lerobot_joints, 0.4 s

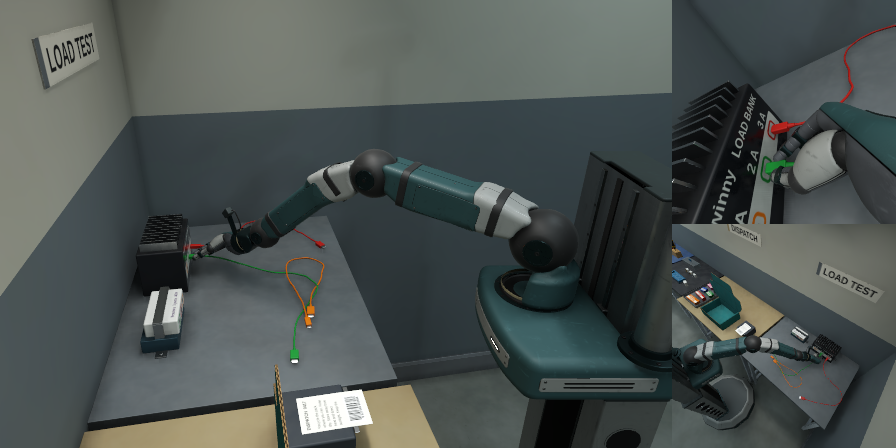R joints 30 72 59 -12 92, 802 -387 56, 91 17 -38, 5 -95 -32, 0, tips 9 37 124, 16 57 126, 6 45 62. Torso joints 663. Base. Camera 425 793 705, 0 -90 -43, -100 0 0
{"j1.pos": 29.8, "j2.pos": 72.4, "j3.pos": 58.9, "j4.pos": -11.7, "j5.pos": 91.5, "grip.pos": 0, "thumb_x.pos": 9.1, "thumb_y.pos": 37.3, "thumb_z.pos": 123.7, "index_x.pos": 16.1, "index_y.pos": 57.3, "index_z.pos": 125.7, "middle_x.pos": 6.4, "middle_y.pos": 44.7, "middle_z.pos": 62.3, "t1.pos": 663.5, "forward.pos": 0.0, "left.pos": 0.0, "turn_left.pos": 0.0}

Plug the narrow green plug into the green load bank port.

{"j1.pos": 29.5, "j2.pos": 72.5, "j3.pos": 58.2, "j4.pos": -11.1, "j5.pos": 91.6, "grip.pos": 0, "thumb_x.pos": 17.8, "thumb_y.pos": 64.7, "thumb_z.pos": 111.9, "index_x.pos": 21.3, "index_y.pos": 28.9, "index_z.pos": 111.6, "middle_x.pos": 6.4, "middle_y.pos": 44.7, "middle_z.pos": 62.4, "t1.pos": 663.4, "forward.pos": 0.0, "left.pos": 0.0, "turn_left.pos": 0.0}
